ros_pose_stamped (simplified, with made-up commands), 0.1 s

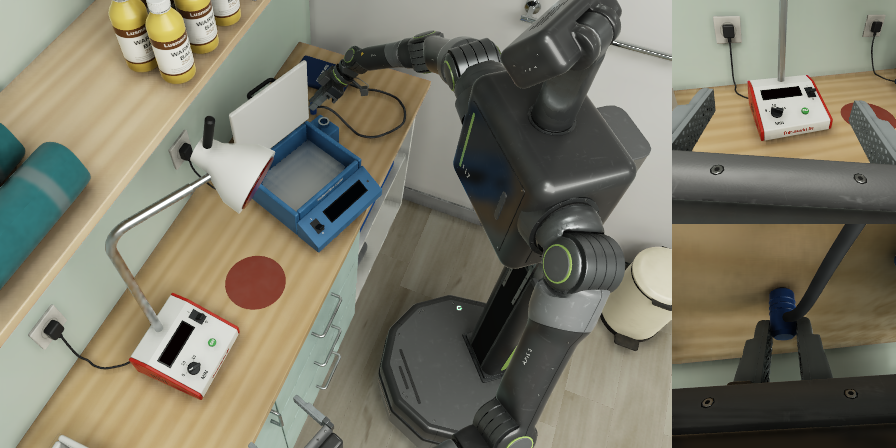R 302 -736 41, 65 -8 -75, 27 95 14, 19. L 625 259 252, 54 -84 -7, -84 -54 -5, 110. Camera 602 582 1425, -15 -52 -84, -96 27 0
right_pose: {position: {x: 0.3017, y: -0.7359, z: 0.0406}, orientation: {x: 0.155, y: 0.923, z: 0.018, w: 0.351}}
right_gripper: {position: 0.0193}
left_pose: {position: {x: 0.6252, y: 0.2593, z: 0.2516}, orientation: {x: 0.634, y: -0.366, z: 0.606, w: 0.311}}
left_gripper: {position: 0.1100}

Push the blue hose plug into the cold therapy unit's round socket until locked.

right_pose: {position: {x: 0.3018, y: -0.7346, z: 0.0408}, orientation: {x: 0.155, y: 0.923, z: 0.018, w: 0.351}}
right_gripper: {position: 0.0005}
left_pose: {position: {x: 0.6252, y: 0.2594, z: 0.2516}, orientation: {x: 0.634, y: -0.366, z: 0.606, w: 0.311}}
